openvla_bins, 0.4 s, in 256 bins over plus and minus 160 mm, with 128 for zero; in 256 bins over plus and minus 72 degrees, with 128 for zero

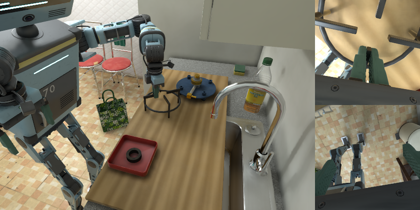R -345 80 564, 2 79 62, -41 57 -71, 110. L -9 -49 966, 1 78 63, 34 58 -74, 7. Base. Camera 669, -2 -79 -62

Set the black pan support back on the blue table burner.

128 128 128 128 128 128 255 128 98 104 128 128 128 1 128 128 128
